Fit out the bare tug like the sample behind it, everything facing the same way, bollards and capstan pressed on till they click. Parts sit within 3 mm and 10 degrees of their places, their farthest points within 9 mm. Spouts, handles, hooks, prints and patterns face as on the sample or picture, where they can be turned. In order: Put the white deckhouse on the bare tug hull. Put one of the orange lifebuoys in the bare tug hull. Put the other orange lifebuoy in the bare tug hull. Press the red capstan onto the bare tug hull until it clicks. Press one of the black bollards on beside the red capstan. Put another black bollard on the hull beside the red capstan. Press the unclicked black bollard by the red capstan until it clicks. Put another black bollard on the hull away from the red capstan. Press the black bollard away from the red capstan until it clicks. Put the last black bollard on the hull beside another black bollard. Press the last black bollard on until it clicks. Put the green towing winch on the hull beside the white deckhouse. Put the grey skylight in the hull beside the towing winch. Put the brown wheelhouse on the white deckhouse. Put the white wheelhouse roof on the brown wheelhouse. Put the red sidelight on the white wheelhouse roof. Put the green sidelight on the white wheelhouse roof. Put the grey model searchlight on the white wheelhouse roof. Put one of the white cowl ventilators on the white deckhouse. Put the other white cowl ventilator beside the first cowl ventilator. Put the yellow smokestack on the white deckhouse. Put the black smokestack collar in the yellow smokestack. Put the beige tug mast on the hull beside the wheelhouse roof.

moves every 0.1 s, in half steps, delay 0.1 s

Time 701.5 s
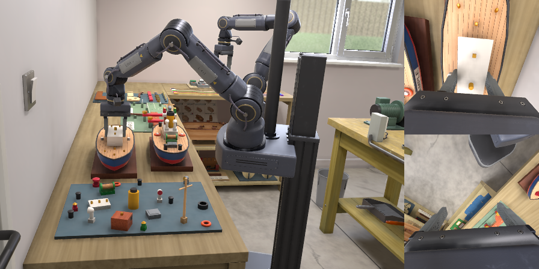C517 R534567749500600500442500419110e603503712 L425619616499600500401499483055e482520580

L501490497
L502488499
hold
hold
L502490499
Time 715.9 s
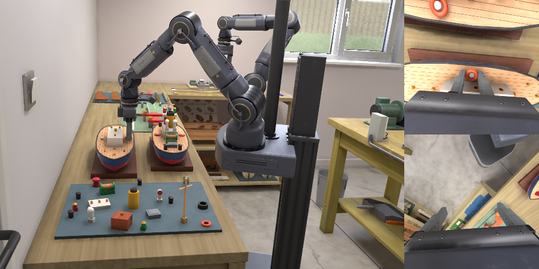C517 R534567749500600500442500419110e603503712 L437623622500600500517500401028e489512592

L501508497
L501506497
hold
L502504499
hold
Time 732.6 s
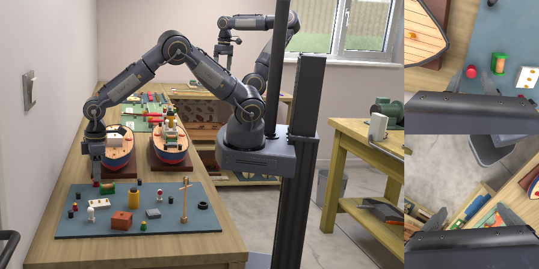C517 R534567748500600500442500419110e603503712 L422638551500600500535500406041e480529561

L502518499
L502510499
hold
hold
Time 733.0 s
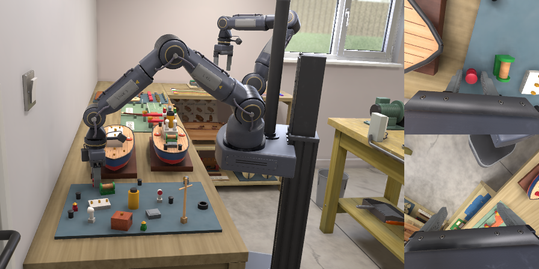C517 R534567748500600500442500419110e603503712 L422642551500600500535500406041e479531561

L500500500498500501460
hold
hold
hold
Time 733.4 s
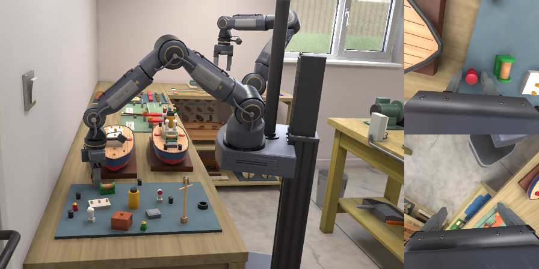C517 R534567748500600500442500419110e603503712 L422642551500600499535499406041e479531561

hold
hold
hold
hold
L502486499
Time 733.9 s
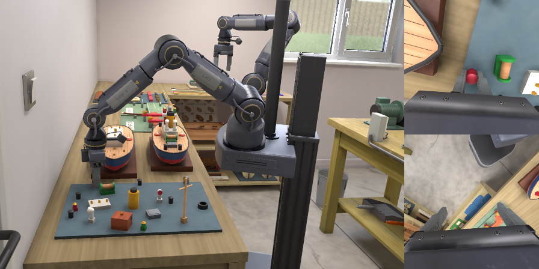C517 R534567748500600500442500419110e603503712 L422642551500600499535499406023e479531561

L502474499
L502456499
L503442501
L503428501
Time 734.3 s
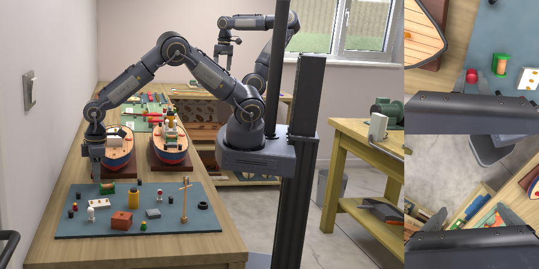C517 R534567748500600500442500419110e603503712 L422635551500600499535499406023e482526561

L503420503e532462496
L510418520502504499500e536458501
L520422544502510499500
L529442573500516500500
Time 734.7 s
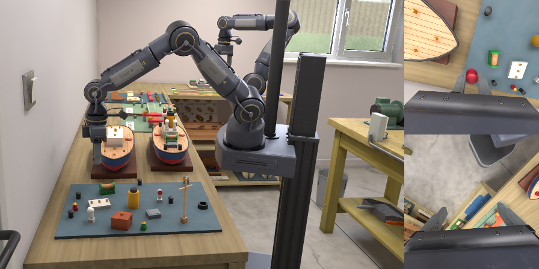C517 R534567748500600500442500419110e603503712 L423620554500600500534500406023e487520561

L536466589500522500500
L535488587500522500500
L531500574500518500500
L521512548500510500500
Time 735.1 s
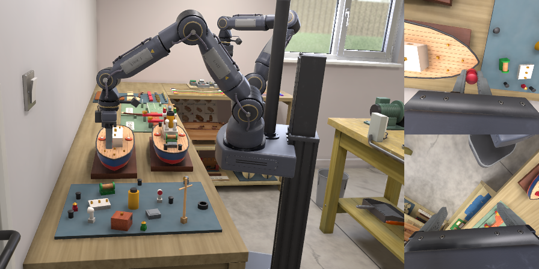C517 R534567749500600500442500419110e603503712 L430614570500600500520500402023e494512566

L512520526
L507516508
L503506501502500499500
hold
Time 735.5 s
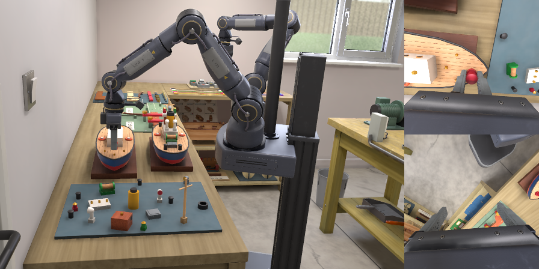C517 R534567748500600500442500419110e603503712 L432618575500600500517500401023e494511569

hold
L502506499
L502514499
L502518499
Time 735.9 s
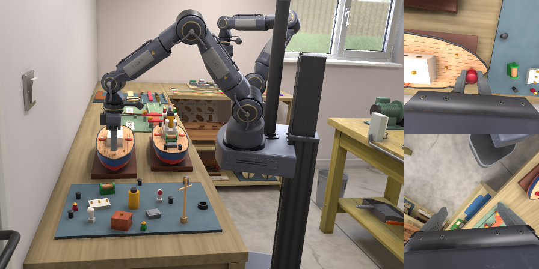C517 R534567748500600500442500419110e603503712 L432619576500600500517500401023e493511568

L502514499
L502512499
L501512497
L501516497
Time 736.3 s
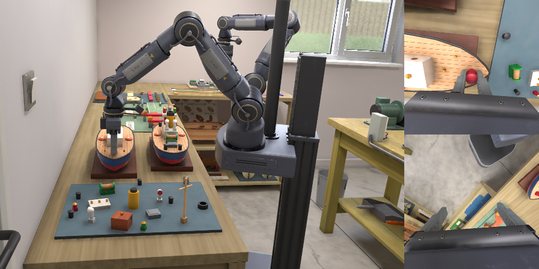C517 R534567748500600500442500419110e603503712 L432622576500600500517500401023e492513569

L502518499
L502518499
L502522499
L502526499500500500500
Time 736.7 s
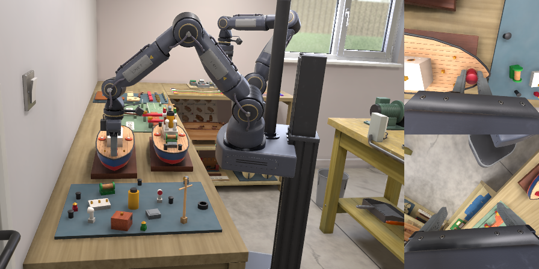C517 R534567749500600500442499419110e603503712 L432623575500600500517500401023e490514569

L502528499
L502530499
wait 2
L502516499
L502506499
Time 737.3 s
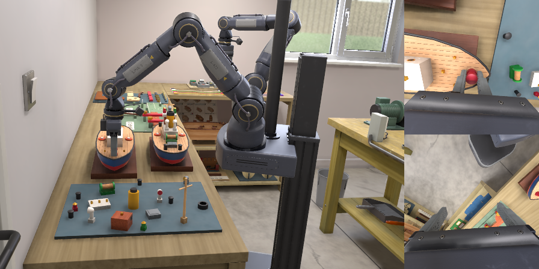C517 R534567749500600500442499419110e603503712 L432623575500600500517500401023e491514569

L502500499
L502496499
L502494499
hold
hold
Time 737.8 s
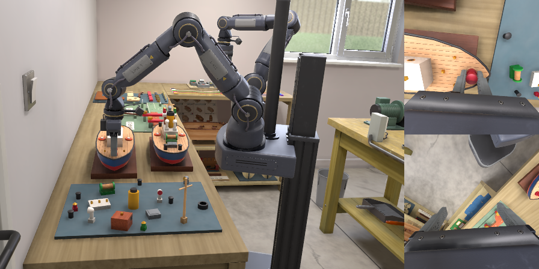C517 R534567748500600500442500419110e603503712 L432623575500600500517500401023e491513569

L502496499
L502500499500500500513
hold
hold
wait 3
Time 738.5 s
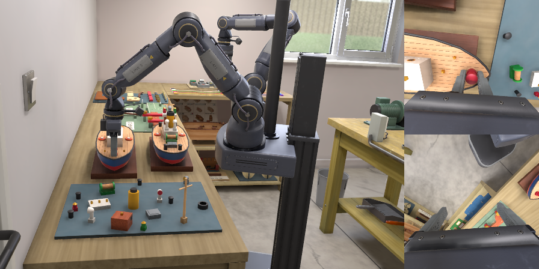C517 R534567748500600500442500419110e603503712 L432623575500600500517500401032e491513569

L502498499
L502488499
L502478499
L502462499
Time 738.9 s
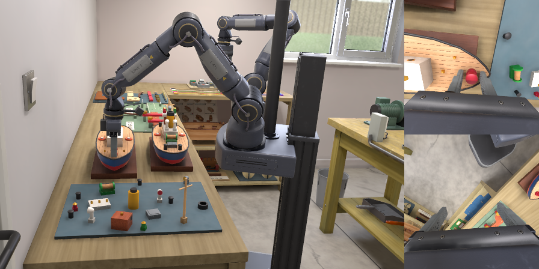C517 R534567748500600500442500419110e603503712 L432622575500600500517500401036e492512569

L507452496
L531448478500494500500
L558460459500488500500
L581486444500482500500
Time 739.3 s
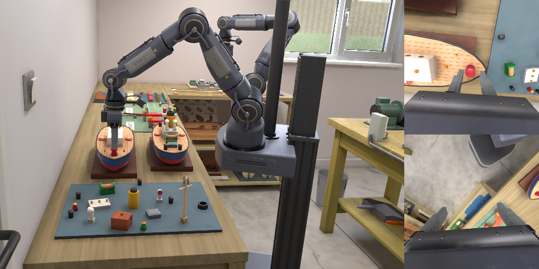C517 R534567749500600500442500419110e603503712 L436613573500600500519500402036e500507566

L588516439500480500500
L587546442499480498500
L573566450499484498500
L549578468
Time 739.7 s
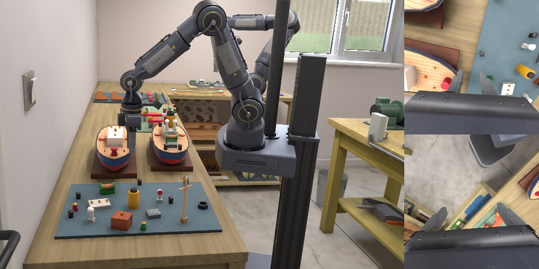C517 R534567748500600500442500419110e603503712 L452618561500600500532500405036e507504562

L524580484500496500500
L511568495
L503548497
L502522499
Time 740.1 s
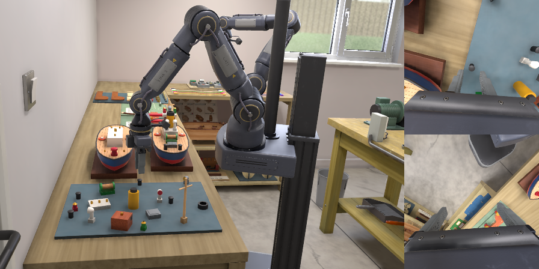C517 R534567748500600500442500419110e603503712 L457633558500600500535500406036e499509561

L500508500
hold
hold
L502512499
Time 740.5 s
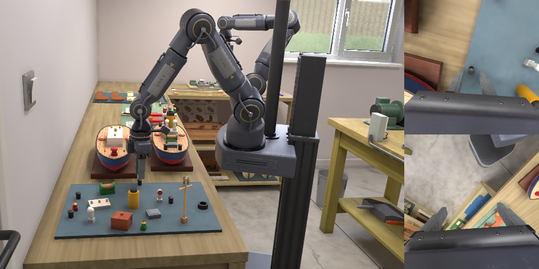C517 R534567748500600500442500419110e603503712 L457635557500600500535500406036e498510561

L502528499
L502532499
L500522500
L500512500
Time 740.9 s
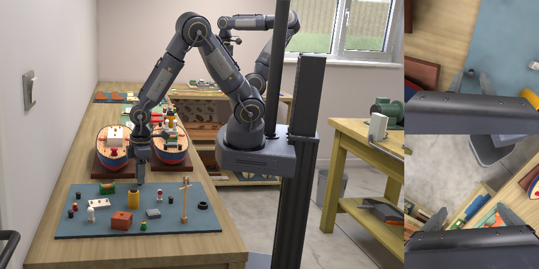C517 R534567748500600500442500419110e603503712 L457640557500600500535500406036e495513560

L502508499
hold
hold
hold
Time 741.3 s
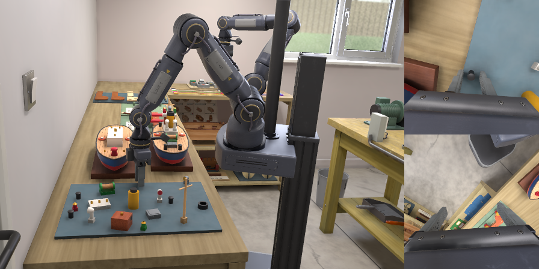C517 R534567748500600500442500419110e603503712 L457642557500600500535500406036e494514560

L501498502500500500465
hold
hold
hold
hold
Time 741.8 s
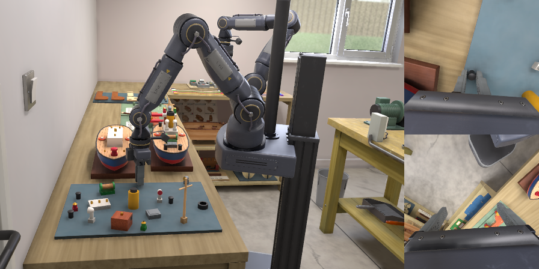C517 R534567748500600500442500419110e603503712 L457642558500600500535500406016e494514561

hold
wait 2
L502484499
L502464499
L502438499
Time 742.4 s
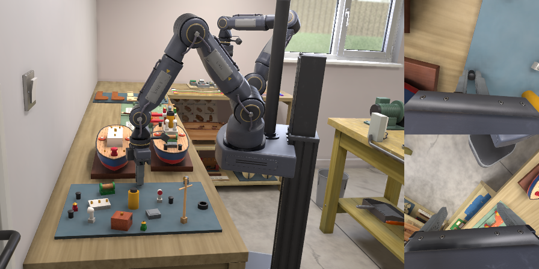C517 R534567748500600500442500419110e603503712 L457640558500600500535500406015e496512561

L503420503
L501414525500502500500
L498418549500506500500
L488436575500512500500
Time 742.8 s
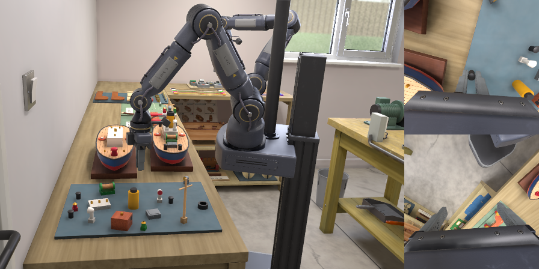C517 R534567748500600500442500419110e603503712 L457626559500600500535500406015e505505562

L477456587500516500500
L458470586500516500500
L441476579502516499500
L435486560502516499500
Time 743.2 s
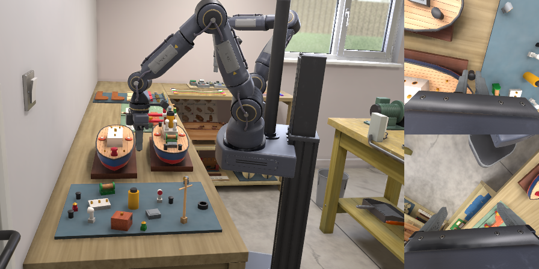C517 R534567748500600500442500419110e603503712 L450615578500600499524499403015e505503569

L438498542500512500500
L455512524501508502500
L476520512
L492516502
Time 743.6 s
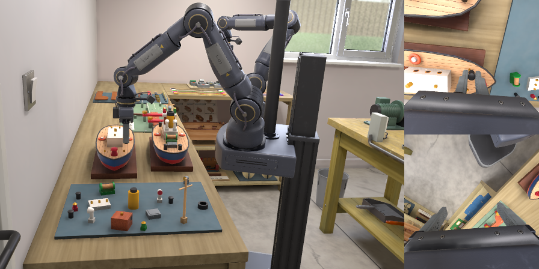C517 R534567749500600500442500419110e603503712 L440615586500600500517499401015e499506572

hold
hold
hold
L501506497
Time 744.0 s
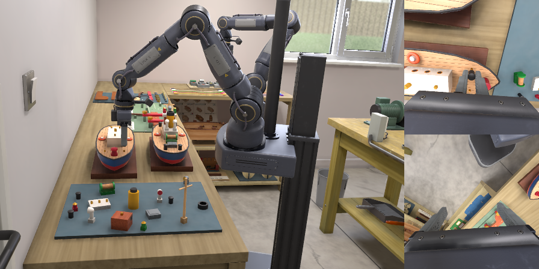C517 R534567748500600500442500419110e603503712 L439617586500600500517500401015e497508573

L501514497
L502516499
L502514499
L502512499
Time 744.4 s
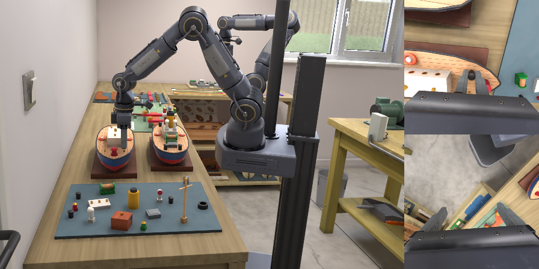C517 R534567748500600500442500419110e603503712 L438620586500600500517500401015e496508573

L502512499
L502514499
L502518499
L502518499
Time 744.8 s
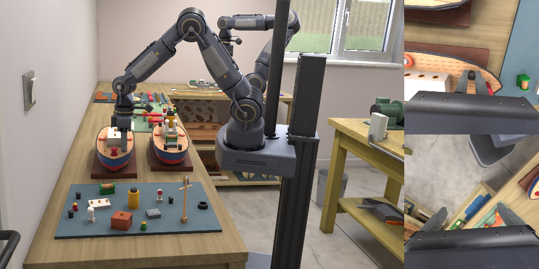C517 R534567749500600500442500419110e603503712 L439623586500600500517500401015e494510573

L502522499
L502526499
L501528497
hold
hold
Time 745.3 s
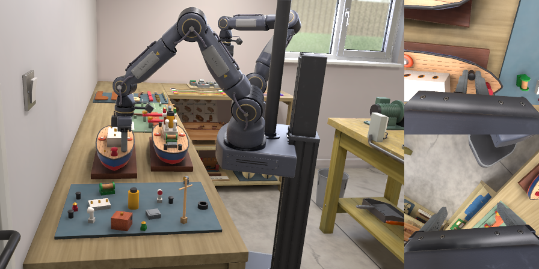C517 R534567749499600500442499419110e603503712 L439623586499600500517500401015e493510573

L501514497
L502502499499500498513
L502498499
hold
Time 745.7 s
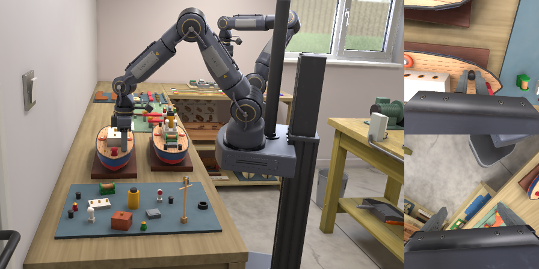C517 R534567749500600500442500419110e603503712 L439623586500600500517500401015e494510573

hold
hold
hold
L502496499
L502486499
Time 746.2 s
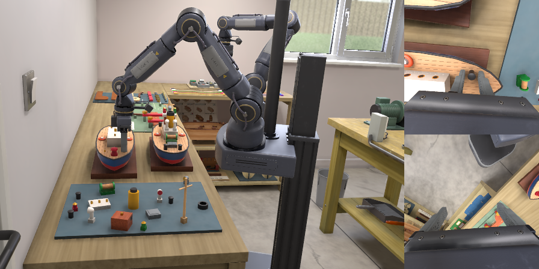C517 R534567749500600500442500419110e603503712 L439622586500600500517500401028e494510573

L500474500
L499472498
L497480499e507496489
L499490498
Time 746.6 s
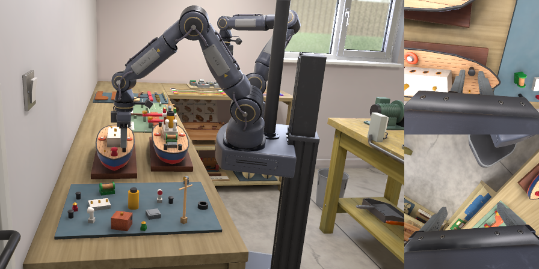C517 R534567749500600500442500419110e603503712 L438618586500600500517500401028e496508573

hold
hold
L502500499500500500472
hold
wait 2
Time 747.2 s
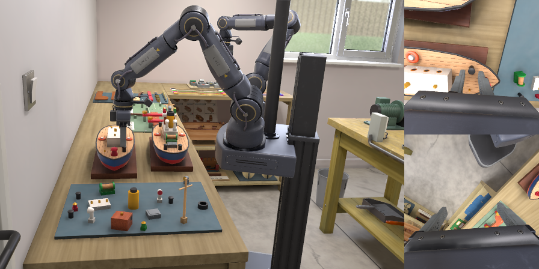C517 R534567748500600500442500419110e603503712 L438617586500600500517500401021e496508572

hold
hold
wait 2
L502502499
L504506501502500499500
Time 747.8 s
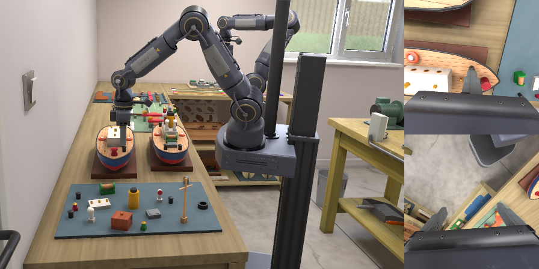C517 R534567748500600500442500419110e603503712 L438618586500600500517500401000e496508572

L504512501
L502516499
L501518497
L501526497
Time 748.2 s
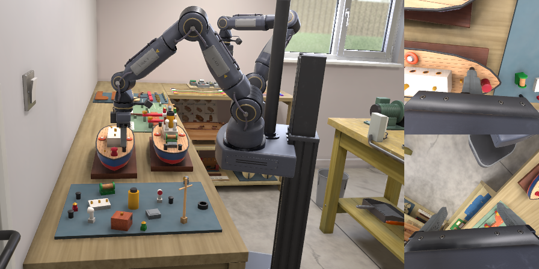C517 R534567749500600500442500419110e603503712 L438619586500600500517500401000e495509572

L501532497500500500500
L501536497
L501538497
hold
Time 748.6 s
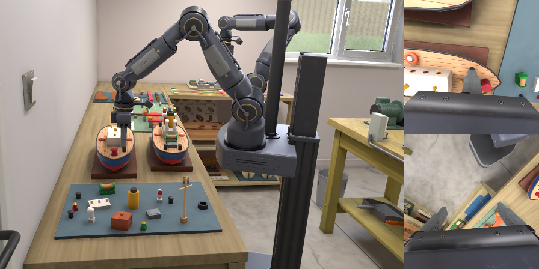C517 R535567749499600500442499419110e603503712 L438619586499600500517501401000e495509572

hold
L501518497
L501500497
L501482497
L501464491501500502533
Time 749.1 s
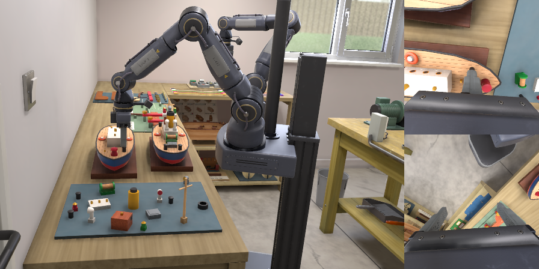C517 R534567749500600500442500419110e603503712 L438619586501600500517500401000e496509572

L502454466501498502500
L499454437500496500500
L494474412500494500500
L487498404500492500500
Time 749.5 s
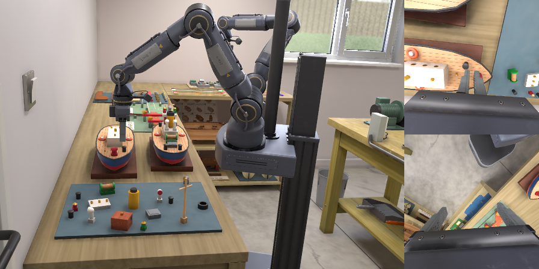C517 R534567749500600500442500419110e603503712 L438610578500600500518500402023e501506567

L482518401500490500500
L477526400500490500500
L473532406498490501500
L467536408498490501500
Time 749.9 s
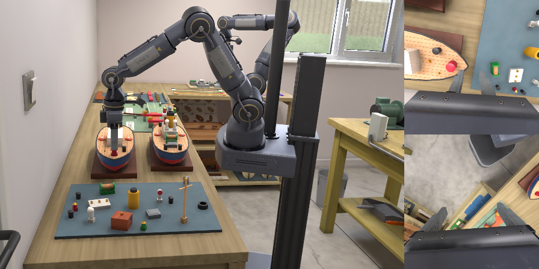C517 R534567748500600500442500419110e603503712 L433614558500600501525501403033e496511561

L462542411500490500500
L459542416500492500500
L454544418498492501500
L452544425499492503500
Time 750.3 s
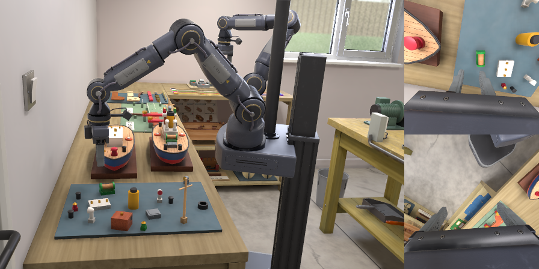C517 R534567748500600500442500419110e603503712 L425623540501600501531500405033e487524555

L456544438499494503500
L464542452
L475536468498498501500
L486530483
